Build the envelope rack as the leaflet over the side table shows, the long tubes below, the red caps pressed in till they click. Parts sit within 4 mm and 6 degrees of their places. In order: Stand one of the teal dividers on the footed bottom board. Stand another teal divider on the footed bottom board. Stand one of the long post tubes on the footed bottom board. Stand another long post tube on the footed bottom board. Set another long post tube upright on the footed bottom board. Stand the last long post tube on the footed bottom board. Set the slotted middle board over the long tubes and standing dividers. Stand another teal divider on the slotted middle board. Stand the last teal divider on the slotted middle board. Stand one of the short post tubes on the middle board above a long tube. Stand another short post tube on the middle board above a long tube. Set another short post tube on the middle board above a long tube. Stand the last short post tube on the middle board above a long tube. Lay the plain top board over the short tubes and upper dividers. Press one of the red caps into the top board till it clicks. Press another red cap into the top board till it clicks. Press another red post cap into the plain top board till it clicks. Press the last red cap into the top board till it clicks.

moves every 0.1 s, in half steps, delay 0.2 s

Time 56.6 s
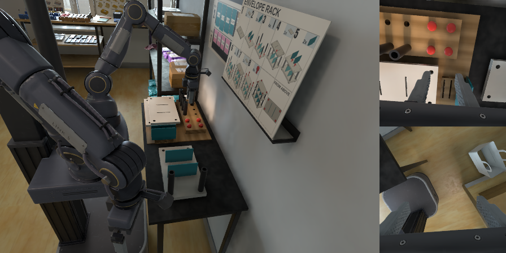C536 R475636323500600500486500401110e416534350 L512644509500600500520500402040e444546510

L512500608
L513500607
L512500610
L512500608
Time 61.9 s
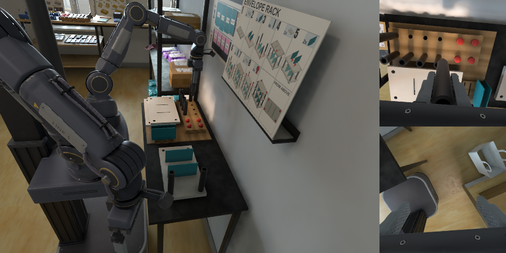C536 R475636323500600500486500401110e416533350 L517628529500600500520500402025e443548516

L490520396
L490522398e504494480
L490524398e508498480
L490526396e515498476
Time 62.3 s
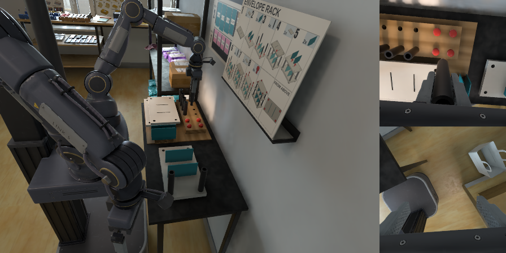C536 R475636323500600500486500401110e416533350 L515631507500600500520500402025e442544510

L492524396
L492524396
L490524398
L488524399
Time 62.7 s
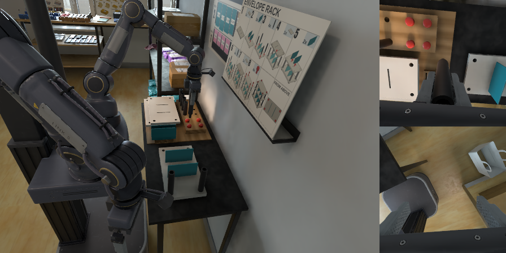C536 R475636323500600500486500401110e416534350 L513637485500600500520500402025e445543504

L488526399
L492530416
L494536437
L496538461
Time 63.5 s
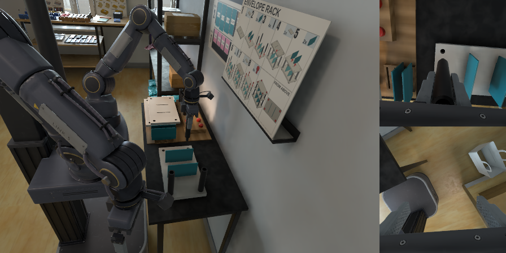C536 R475636322500600500486500401110e416534350 L511650456500600500520500402025e457546491

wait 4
L499500503
hold
hold
hold
L503516503500500500506
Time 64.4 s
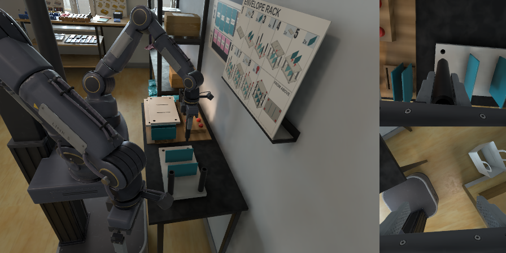C536 R475636322500600500486500401110e416534350 L511651456500600500520500402025e457547491

L508536504
L510548505
L509546503
L505538503
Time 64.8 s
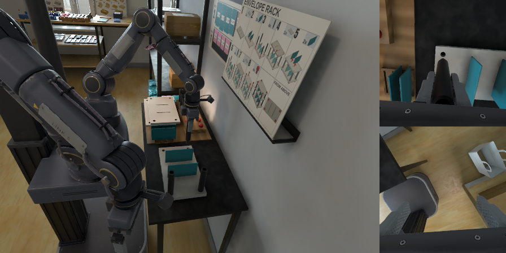C536 R475636322500600500486500401110e416534350 L513657457499600500520500402025e461550490

L501528502
L496524501
L496526501
L498528501
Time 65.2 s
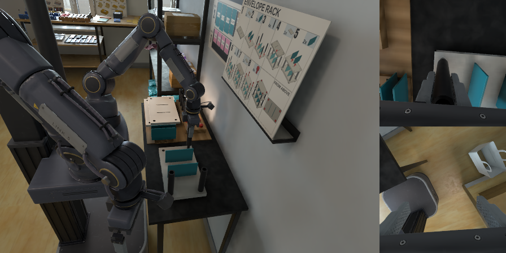C536 R475636322500600500486500401110e416534350 L514665457500600500520500402025e465553489

L498526501
L498516501
Le506506504
L499500503500500500506
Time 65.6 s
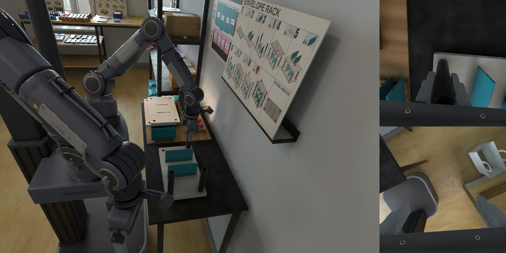C536 R475636322500600500486500401110e416534350 L514670457500600500520500402025e468555488

hold
hold
hold
hold
L498500501502500499515
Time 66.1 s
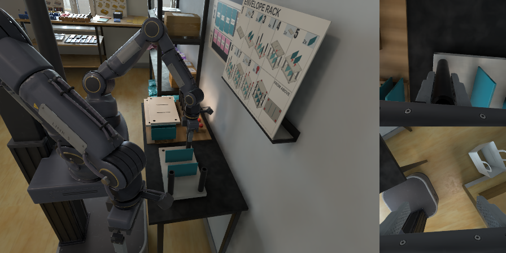C536 R475636322500600500486500401110e416533350 L514670457500600500520500402025e468556488

hold
hold
hold
L499488503
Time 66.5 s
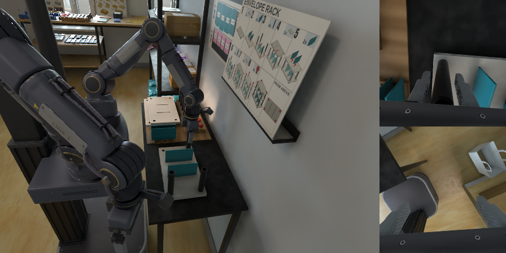C536 R475636322500600500486500401110e416533350 L514670457500600501520501402040e468556488

L499468503
L498442501
L497416499
L497404503
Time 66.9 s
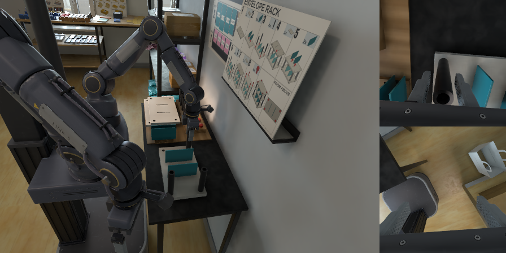C536 R475636322500600500486500401110e416533350 L514666457500600501520501402040e467555488

L497410505500498500500
L499428517500496500500
L500458532499494498500
L499482557501490497500
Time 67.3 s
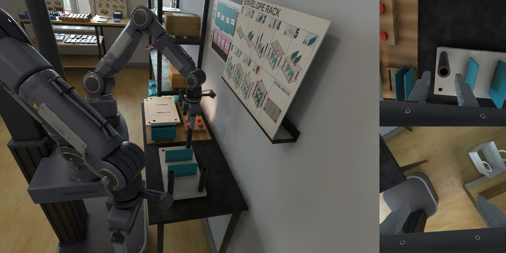C536 R475636322500600500486500401110e416533350 L514647457500600501521501402040e458547491

L499494582501486497500
L500498599501482497500
L500500605503480497500
L502500611503480497500
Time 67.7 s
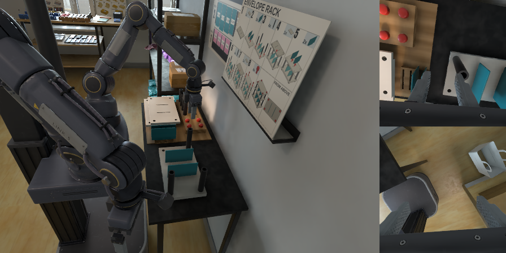C536 R475636322500600500486500401110e416533350 L514643474502600501531501405040e451544498

L501500613503480495500
L500500609503480495500e480504536
L501500613503478495500
L503500613503480497500
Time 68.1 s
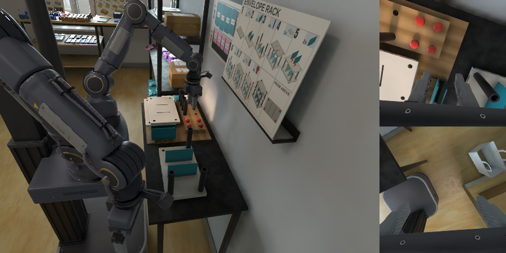C536 R475636323500600500486500401110e416533350 L515644495504600503543501410040e447544503

L502500611505480496500
L501500609504480494500
L500500611503480495500
L501500613503480497500
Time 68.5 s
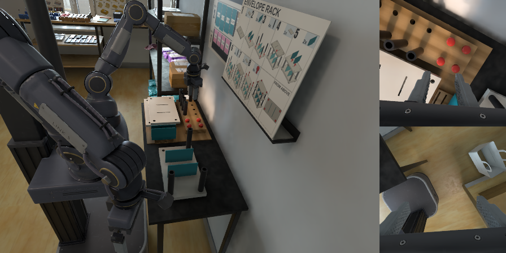C536 R475636323500600500486500401110e416534350 L516644522507600507558502419040e444546511

L500500611503478497500
L502500611503478495500
L501500613503480495500
L501500609503480495500
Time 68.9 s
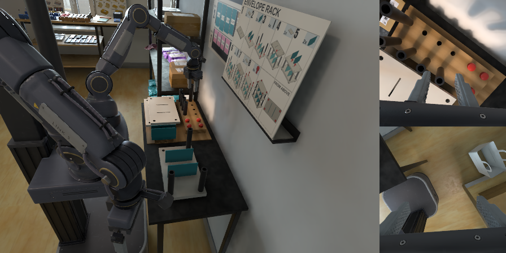C536 R475636323500600500486500401110e416534350 L516644546508599510571501429040e446550517

L500500611505480496500
L500502605505480496500
L500510592503482497500
L501518569501488497500
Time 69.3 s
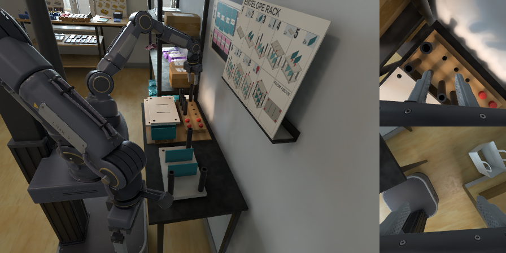C536 R475636323500600500486500401110e416534350 L517644569509599513580501440040e449558524

L500524538501494497500
L499520515
hold
hold
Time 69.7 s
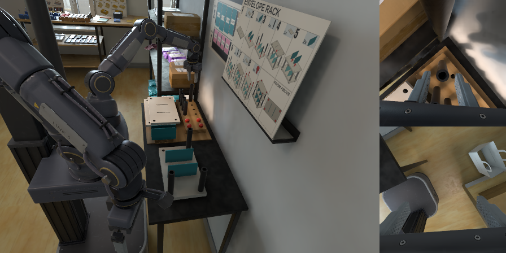C536 R475636323500600500486500401110e416534350 L517649579509599514584500445040e451564528

L499498498
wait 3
L499498496
hold
L499498498
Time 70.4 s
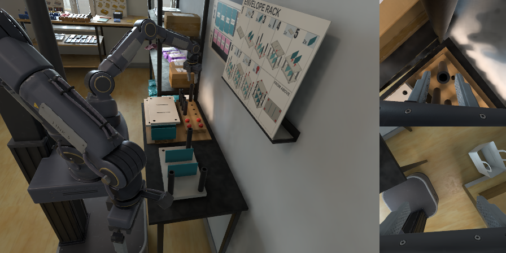C536 R475636323500600500486500401110e416534350 L517649579510598514584500445040e452564528

hold
hold
L497512499500498500500
L499530498
L500548500
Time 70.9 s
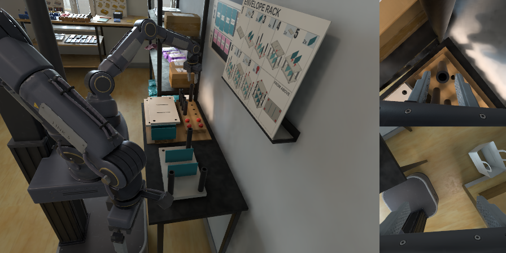C536 R475636323500600500486500401110e416534350 L517649579510598514584500445040e452564528

L498558501
L497558499
L497554499e507526515
L498540501
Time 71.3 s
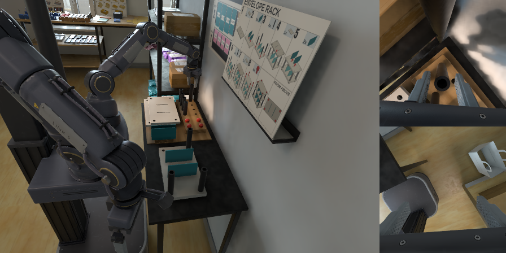C536 R475636323500600500486500401110e416534350 L518661579509599514584500446040e455569530

L498528501
L497514499
hold
hold
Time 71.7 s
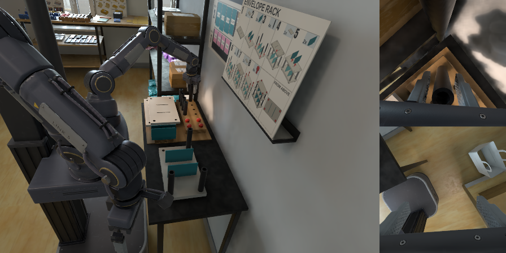C536 R475636323500600500486500401110e416534350 L518668579509599514584500446040e455572532

hold
L500498500500500500460
hold
hold
hold
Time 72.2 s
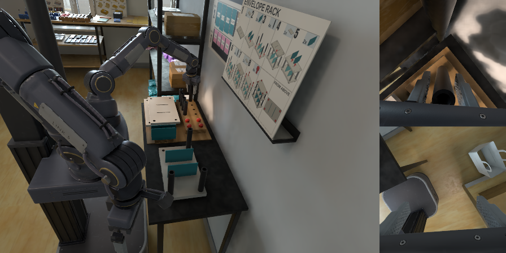C536 R475636323500600500486500401110e416534350 L518669579509599514584500446040e456573532

hold
L497498499
L497494499
L497476499
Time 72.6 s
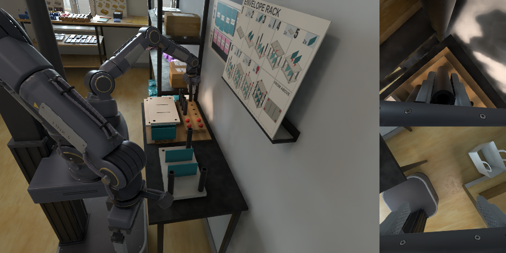C536 R475636323500600500486500401110e416534350 L518669579509599514584500446025e456573532

L497454499
L497424497
L497402490500502500500
L494394475500506500500
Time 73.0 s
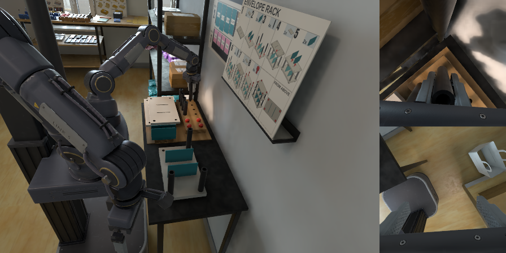C536 R475636323500600500486500401110e416534350 L517665579509599514584500446025e454570531

L488400458500508500500
L483406440500510500500
L480412433500510500500
L480426433500512500500
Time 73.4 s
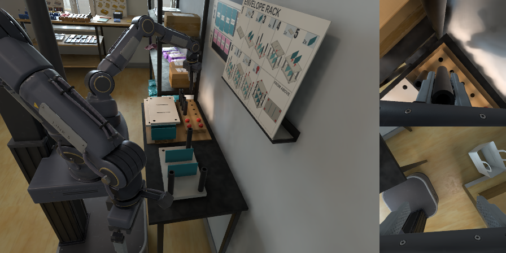C536 R475636323500600500486500401110e416534350 L516641573510598514582500442025e446555524

L482446437500512500500
L482470430498512501500
L479490421498514501500
L476498405500516500500
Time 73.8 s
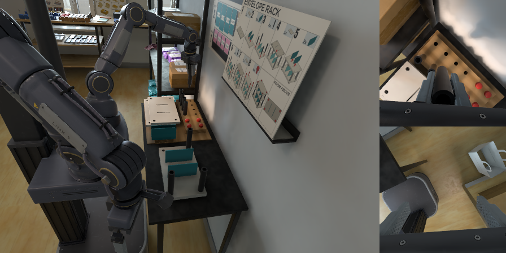C536 R475636323500600500486500401110e416534350 L512628560512598514577500436025e439547518

L472498393500518500500
L469498392500518500500
L469500390500520500500
L471504392498520501500
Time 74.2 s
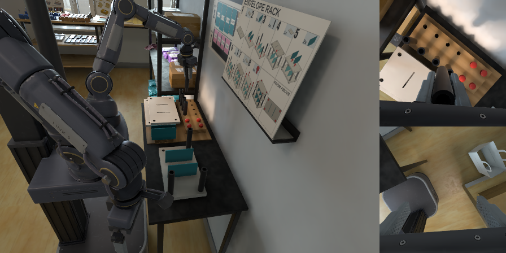C536 R475636323500600500486500401110e416534350 L508627541513598512569500428025e430541512

L471506390499520503500
L471510392500518500500
L471512392500518500500
L469514392498520501500
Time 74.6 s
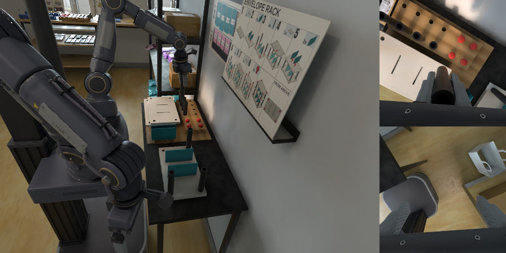C536 R475636323500600500486500401110e416534350 L502628517514598510558500418025e423536507

L469514390498520501500
L469514390500520500500
L471514392500518500500
L471520392498518501500
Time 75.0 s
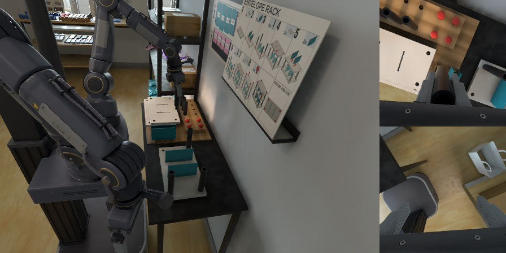C536 R475636323500600500486500401110e416534350 L495632491516598508544500410025e420534504

L469526392498520501500
L471532398498518501500
L473538402500518500500
L477548415500516500500e560510470
